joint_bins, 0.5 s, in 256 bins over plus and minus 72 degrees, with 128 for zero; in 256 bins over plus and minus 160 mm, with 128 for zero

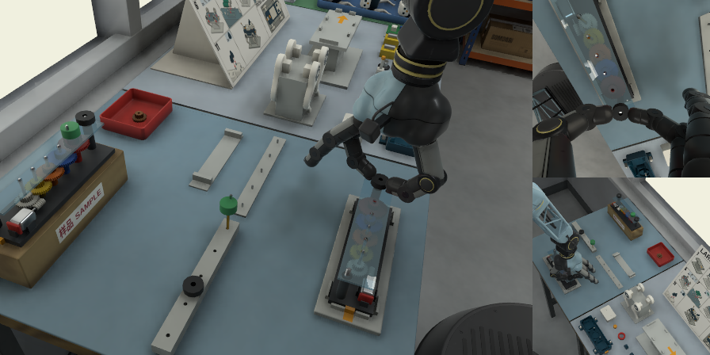R joints 0 27 8 131 -10 22 44, 532 57 67, 0 0 -100, 88 -47 0, 19, tips 0 -23 157, 30 102 173, 0 19 159, -30 108 170. Torso joints 472. Camera 595 589 502, 15 -74 -66, -96 -26 8

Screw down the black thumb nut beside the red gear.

106 128 103 128 161 128 197 8 128 128 128 128 125 130 128 128 128 128 128 128 128
